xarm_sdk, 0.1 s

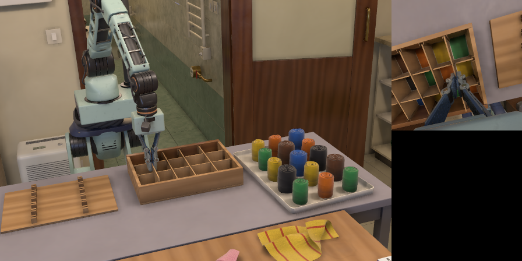R 526 80 73, 0 0 -100, -2 -100 0, 2. Base. Camera 1978 -191 801, -88 26 -39, 30 95 -5
arm.set_servo_cartesian([526.4, 79.8, 73.4, 179.8, 0.1, -1.1])
arm.set_gripper_position(10)
base.move(0.0, 0.0, 0.0)

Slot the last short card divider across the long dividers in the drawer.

arm.set_servo_cartesian([525.6, 79.2, 61.4, 179.7, 0.1, -1.2])
arm.set_gripper_position(0)
base.move(-0.1, 0.0, 0.0)
